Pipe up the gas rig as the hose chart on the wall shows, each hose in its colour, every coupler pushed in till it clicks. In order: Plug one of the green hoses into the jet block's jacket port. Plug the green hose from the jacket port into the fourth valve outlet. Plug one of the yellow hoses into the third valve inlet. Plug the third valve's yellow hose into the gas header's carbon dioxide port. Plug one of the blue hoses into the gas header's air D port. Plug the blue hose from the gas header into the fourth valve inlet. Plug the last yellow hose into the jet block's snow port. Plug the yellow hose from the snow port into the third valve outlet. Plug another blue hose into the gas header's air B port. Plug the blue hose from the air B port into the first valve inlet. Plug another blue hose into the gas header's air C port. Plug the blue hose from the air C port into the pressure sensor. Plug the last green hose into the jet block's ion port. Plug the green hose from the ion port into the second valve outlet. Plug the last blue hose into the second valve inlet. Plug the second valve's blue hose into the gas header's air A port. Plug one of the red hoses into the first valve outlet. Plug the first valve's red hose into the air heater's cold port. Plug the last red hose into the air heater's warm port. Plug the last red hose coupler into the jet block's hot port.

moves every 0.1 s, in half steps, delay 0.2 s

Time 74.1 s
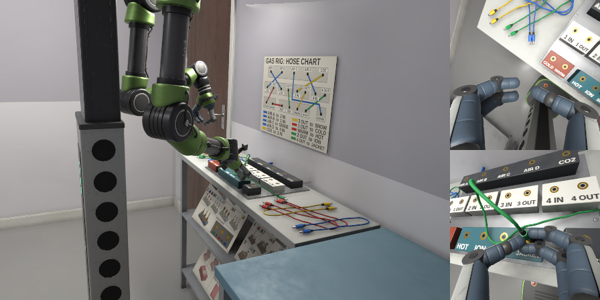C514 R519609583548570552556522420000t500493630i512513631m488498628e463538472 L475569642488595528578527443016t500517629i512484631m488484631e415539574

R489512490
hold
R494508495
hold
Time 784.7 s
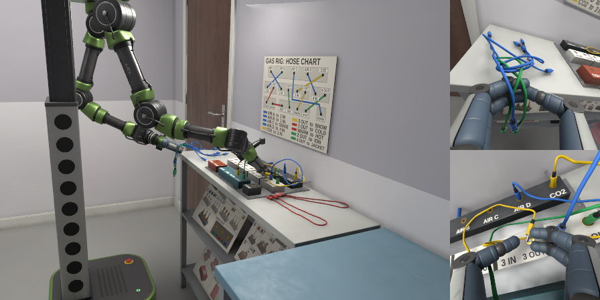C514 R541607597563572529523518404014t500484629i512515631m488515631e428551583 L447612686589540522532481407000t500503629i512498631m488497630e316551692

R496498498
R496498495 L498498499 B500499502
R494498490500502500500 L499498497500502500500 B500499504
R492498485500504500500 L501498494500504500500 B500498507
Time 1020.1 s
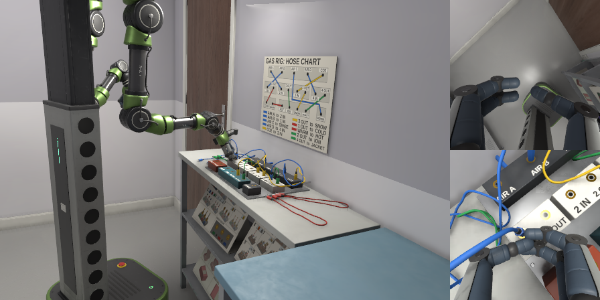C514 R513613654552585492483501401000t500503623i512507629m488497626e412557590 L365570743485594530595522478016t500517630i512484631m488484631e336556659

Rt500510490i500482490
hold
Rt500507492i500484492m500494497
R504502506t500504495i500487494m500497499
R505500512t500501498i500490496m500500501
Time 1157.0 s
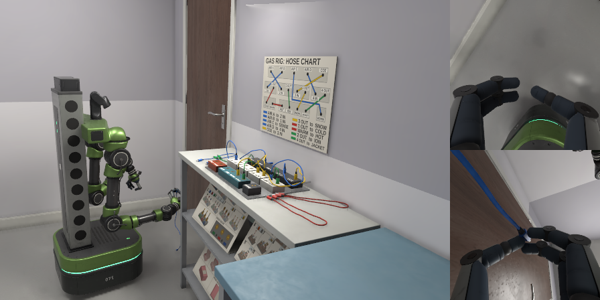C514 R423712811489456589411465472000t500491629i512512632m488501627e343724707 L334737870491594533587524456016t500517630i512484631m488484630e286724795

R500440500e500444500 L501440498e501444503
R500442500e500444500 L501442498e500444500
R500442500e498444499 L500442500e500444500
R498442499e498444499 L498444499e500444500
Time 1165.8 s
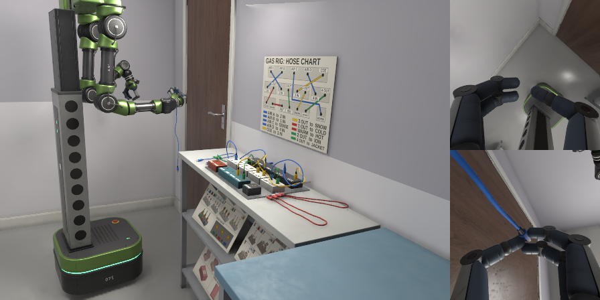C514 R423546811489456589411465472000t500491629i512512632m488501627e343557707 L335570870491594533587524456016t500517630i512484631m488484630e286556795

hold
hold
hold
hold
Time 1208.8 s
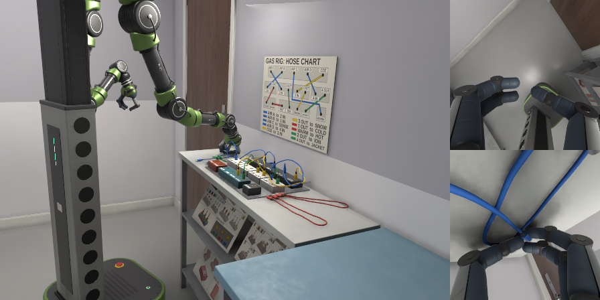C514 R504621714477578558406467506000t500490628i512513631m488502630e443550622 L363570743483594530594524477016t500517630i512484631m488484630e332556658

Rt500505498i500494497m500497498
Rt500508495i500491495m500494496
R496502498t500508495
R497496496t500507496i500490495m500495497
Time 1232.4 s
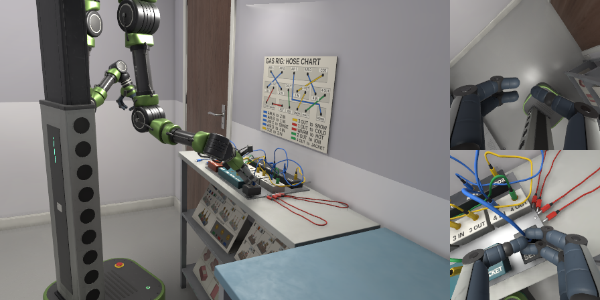C514 R528608565567573516509514401000t500495626i512509631m488500626e425557589 L362570743484594530594524477016t500517630i512484631m488484630e332556658

R501518498
R500518496
R499518493
hold
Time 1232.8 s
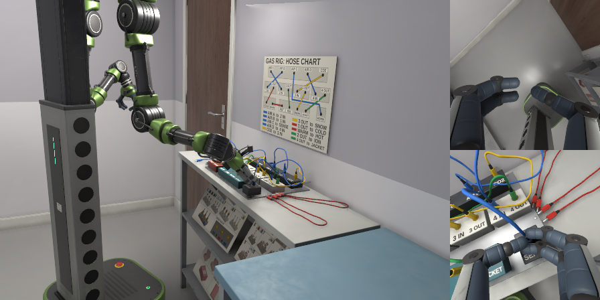C514 R528608565567573516509514401000t500495626i512509631m488500626e425557589 L362570743484594530594524477016t500517630i512484631m488484630e332556659

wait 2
R501520494
hold
R499522493
R497522492
R498522490
R503522490
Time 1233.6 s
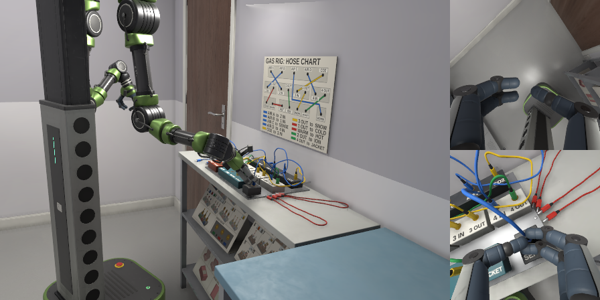C514 R528608565567572516509514401000t500495626i512509631m488500626e425557589 L362570743484594530594524477016t500517630i512484631m488484630e332556659

R505522491
R505522496
R504520497
R501520498
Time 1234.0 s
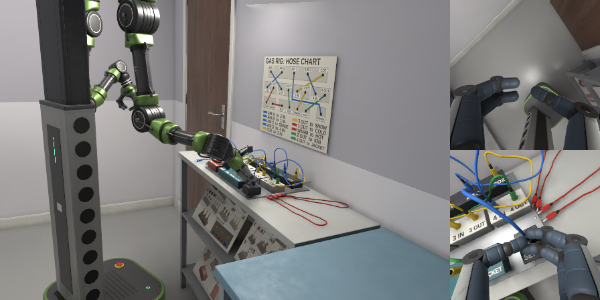C514 R528608565567572516509514401000t500495626i512509631m488499626e425557589 L362570743484594530594524477016t500517630i512484631m488484630e332556659

R500520496
R499520493
hold
hold
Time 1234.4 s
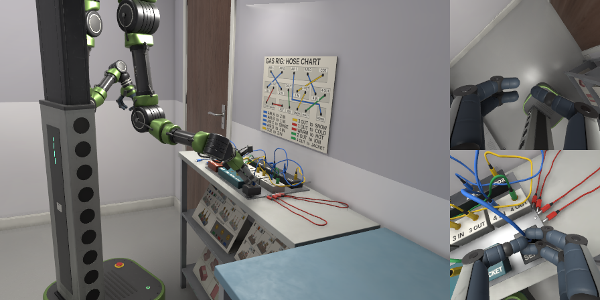C514 R528608565567573516509514401000t500495626i512509631m488499626e425557589 L362570743484594530594524477016t500517630i512484631m488484630e332556658

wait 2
R500508496t500513491i500485491m500495497
R498498499t500504497i500494495m500504501
R498496499t500492502i500504499m500513504
Rt500488503i500507500m500516504
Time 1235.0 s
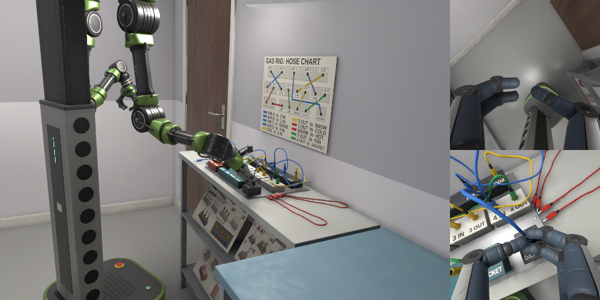C514 R528608565567573516509514401000t500495626i512509631m488500626e425557589 L362570743484594530594524477016t500517630i512484631m488484630e332557659

R492492498t500487503i500508500
R481488497i500506501
R471482496t500497501i500502500
R467478494
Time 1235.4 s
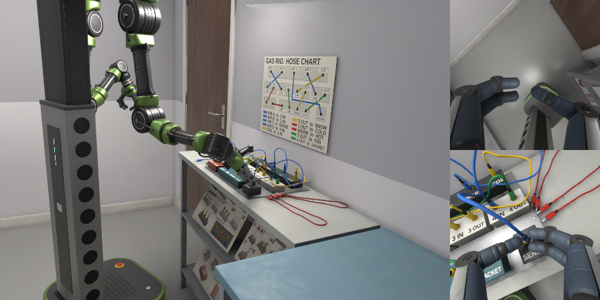C514 R528608565566573516509514401014t500484629i512515630m488514630e424557590 L363570742483594531594524477016t500517630i512484631m488484630e332557659

R474480494t500501500
R485484495t500501500
hold
hold
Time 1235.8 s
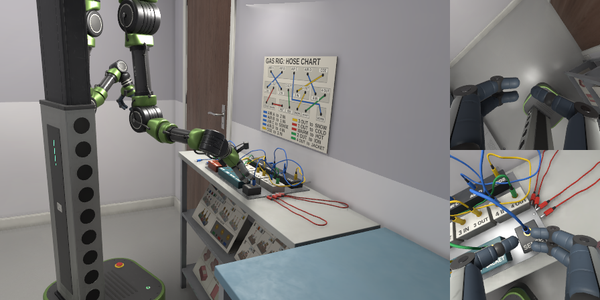C514 R524605564566573516509514401017t500482629i512516631m488516631e422557591 L363570743483594531594524477016t500517630i512484631m488484630e332556659

R496500500
hold
hold
hold
hold
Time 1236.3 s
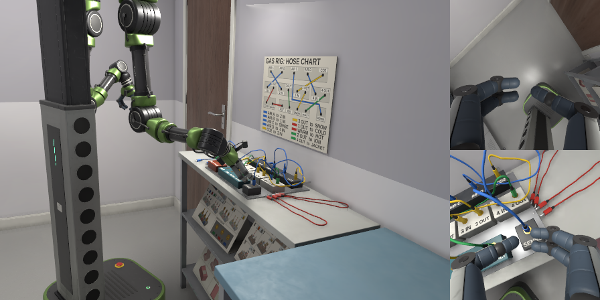C514 R523604564566573516509514401016t500483629i512516631m488516631e421557592 L363570743483594531594524477016t500517630i512484631m488484630e332556659

R497472501498500499500t500496500i500504500m500504500
R495444506496498498500t500489500i500511500m500511500
R484412519490492493500
R472396533482484486500
R464404553472474477500
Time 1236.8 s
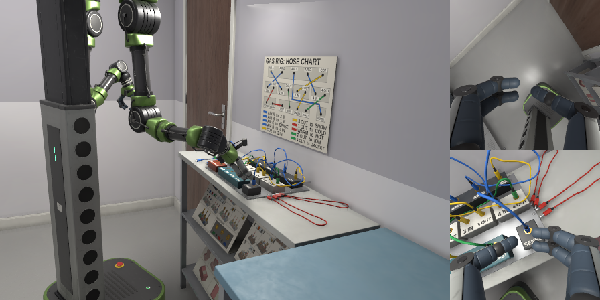C514 R523601564566573516509513401023t500479629i512519631m488520631e420557592 L363570742483594531594524477016t500517630i512484631m488484630e332556659

R461422572464466470500
R462444584462458469500
R465458586464452470500
R470470586465446476500
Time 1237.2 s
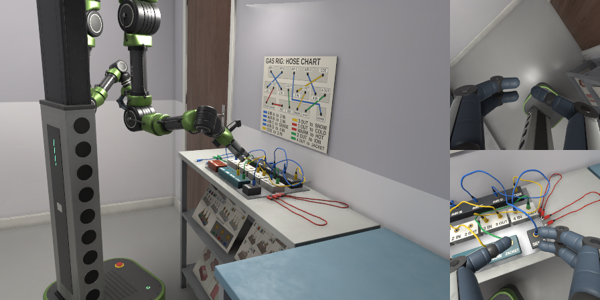C514 R517584573573567514524494403038t500472629i512527631m488527631e411557600 L363570743483594531594524477016t500517630i512484631m488484630e332556659

R472476585466444478500
R475480584468442479500
R476482582472442477500
R478484574477442470500
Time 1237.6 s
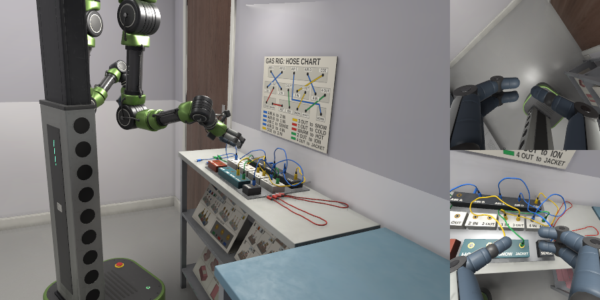C514 R513579588577560523548471417038t500472629i512527631m488527631e405556602 L363570743483594531594524477016t500517630i512484631m488484630e332556659

R481488564481442466500
R481492555486444461500
R484494550489444461500
R484496548491444460500
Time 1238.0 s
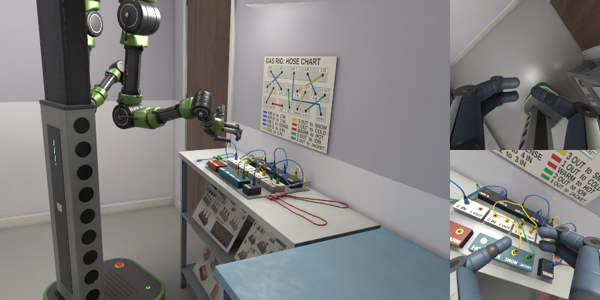C514 R510576599576553538564453439038t500472629i512527631m488527631e402556602 L363570743483594531594524477016t500517630i512484631m488484630e332556659

R485496546491444460500
R484498548491444460500
R483500552490444459500
R480500557486444461500
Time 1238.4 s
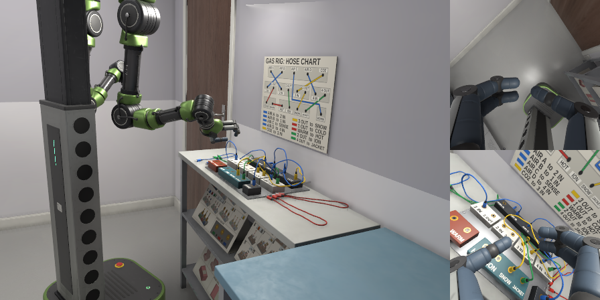C514 R507575608571539559567435463038t500472629i512527631m488527631e402556602 L363570743483594531594524477016t500517630i512484631m488484630e332556659

R479500563481444466500
R475500570475444469500
R473502576470444471500
R471506579467446472500
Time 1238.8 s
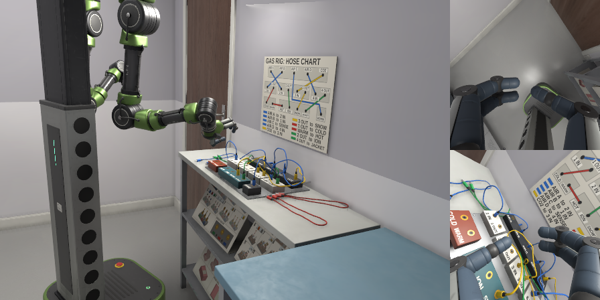C514 R504575619554530579557418492038t500472629i512527631m488527631e403556600 L363570743483594531594524477016t500517630i512484631m488484630e332556659

R468508580470446471500
R468512576473446468500
R468514571478444464500
R470516568483444462500
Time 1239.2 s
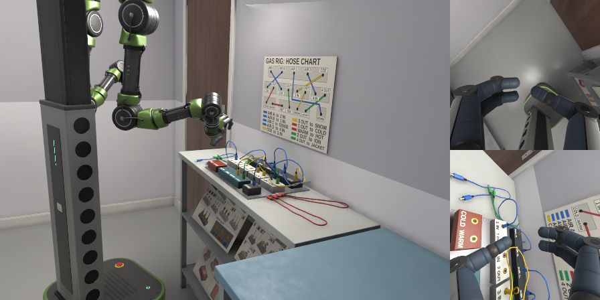C514 R499577632533537587540411523038t500472629i512527631m488527631e403556597 L363570743483594531594524477016t500517630i512484631m488484630e332556659

R469518565486444461500
R469520565489444461500
R469520565490446459500
R470522563490446459500
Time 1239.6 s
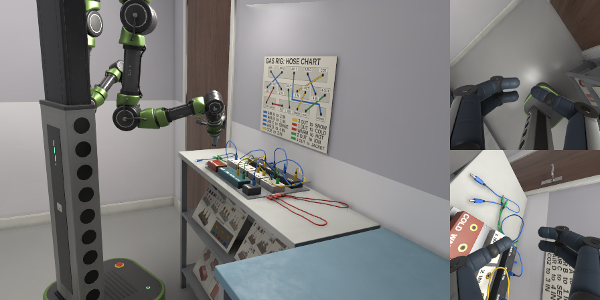C514 R494579642516541590515409539038t500472629i512527631m488527631e403557595 L363570743483594531594524477016t500517630i512484631m488484630e332556659

R468522562489448456500
R468524562490450454500
R468526562490452450500
R466526561491458446500
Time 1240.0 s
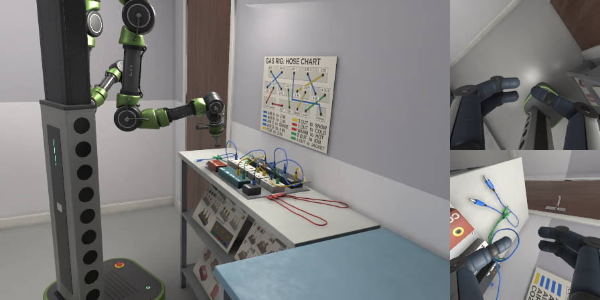C514 R488583654496546589476413544038t500472629i512527631m488527631e404556592 L363570743483594531594524477016t500517630i512484631m488484630e332556659

R467528560493464443500
R468528558495468439500
R468530558498470438500
R471536557494466441500
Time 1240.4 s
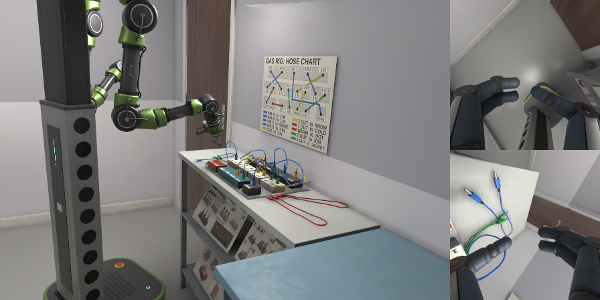C514 R483588664489552585446426539038t500472629i512527631m488527631e401556589 L363570743483594530594524477016t500517630i512484631m488484630e332556659

R473540558490462445500
R477548558484456452500
R480558557481452454500
R487570552479450458500
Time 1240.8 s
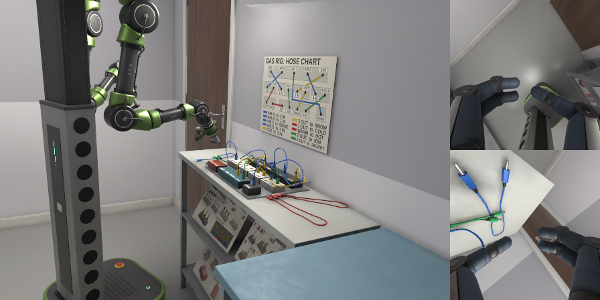C514 R479594673492559581418450528038t500472629i512527631m488527631e399555583 L363570743484594531594524477016t500517630i512484631m488484630e332556659

R495580545478452460500
R508576533481458466500
R520568522485468472500
R537544515491480482500
